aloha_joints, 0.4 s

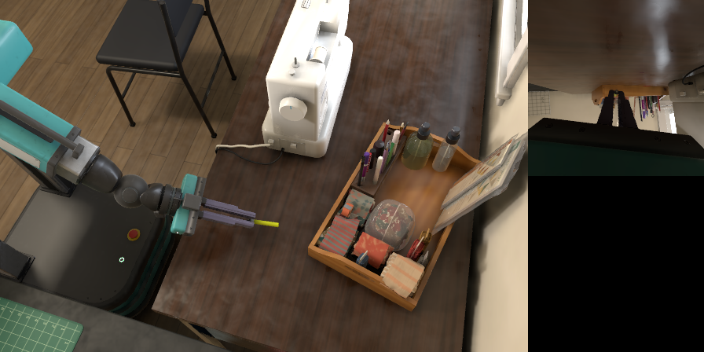R joints 5 55 29 120 -17 -117, 734 6 59, 89 17 -43, -10 98 19, 10. Torso joints 701. Camera 982 -363 981, -23 46 -86, 95 29 -10
[0.092, 0.956, 0.029, 2.101, -0.299, -2.036, 0.08, 0.701]

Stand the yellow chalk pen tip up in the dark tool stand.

[0.084, 1.046, 0.034, 1.635, -0.337, -1.335, 0.00, 0.701]
